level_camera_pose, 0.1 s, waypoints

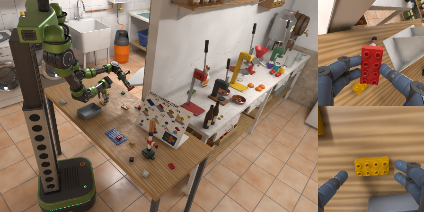R -358 1212 1718, 0 100 3, 72 2 -70, 76, tips 0 -47 145, 12 46 146, -12 46 147. L -125 1088 1770, 64 71 -29, 22 -53 -82, 25, tips 0 21 145, 12 -21 145, -12 -21 145. Base. Camera 1259, 7 58 81, 99 -12 0
R411803679500600503572502430076t500500500i500500500m500500500 L469772693564571471522447418025t500500500i500500500m500500500 B500500500

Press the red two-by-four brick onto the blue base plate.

R411808679500600499572499430075 L469772692564571472522447418011t500472487i500525489m500525489
